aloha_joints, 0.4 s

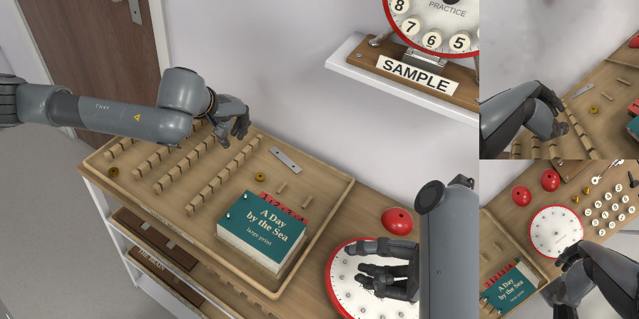R joints 38 74 -36 94 102 -90 95, 534 -314 168, -28 81 -52, 16 -50 -85, 45, tips 17 16 123, 26 78 125, 6 78 124, -13 40 66. L joints 46 36 -56 103 21 -80 68, 620 52 138, 5 1 -100, -100 -1 -5, 21, tips 17 -28 124, 25 -66 125, 6 -66 125, -13 -40 66. Torso joints 639. Base. Camera 193 -340 727, 50 43 -75, 67 -74 2
[0.800, 0.631, -0.978, 1.805, 0.371, -1.391, 1.180, 0.22, 0.017, -0.028, 0.124, 0.025, -0.066, 0.125, 0.006, -0.066, 0.125, -0.013, -0.040, 0.066, 0.659, 1.297, -0.626, 1.643, 1.783, -1.564, 1.663, 0.47, 0.017, 0.016, 0.123, 0.026, 0.078, 0.125, 0.006, 0.078, 0.124, -0.013, 0.040, 0.066, 0.639, 0.000, 0.000, 0.000]

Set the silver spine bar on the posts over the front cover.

[0.965, 0.403, -1.066, 1.320, 0.449, -1.143, 1.058, 0.22, 0.017, -0.028, 0.124, 0.025, -0.066, 0.125, 0.006, -0.066, 0.124, -0.013, -0.040, 0.066, 0.659, 1.298, -0.625, 1.641, 1.784, -1.565, 1.661, 0.47, 0.017, 0.016, 0.123, 0.026, 0.078, 0.125, 0.006, 0.078, 0.124, -0.013, 0.040, 0.067, 0.638, 0.000, 0.000, 0.000]
